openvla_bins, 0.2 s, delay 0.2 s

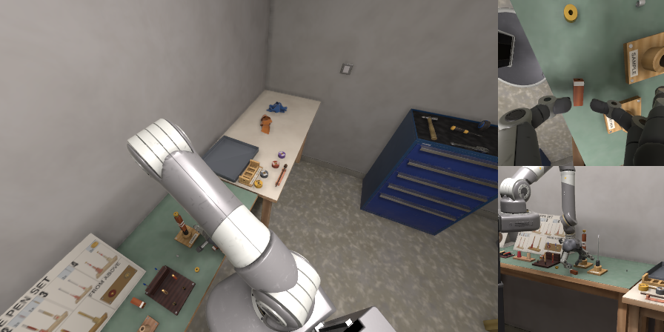R -155 367 927, -11 61 79, -71 -60 36, 30, tips 0 -28 158, 30 125 157, 0 25 160, -30 125 157. Base. Camera 1834, 0 -69 -73

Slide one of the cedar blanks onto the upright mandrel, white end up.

128 128 128 128 128 128 50 128 128 128 128 128 128 128 128 128 128 128 128 128 128 128
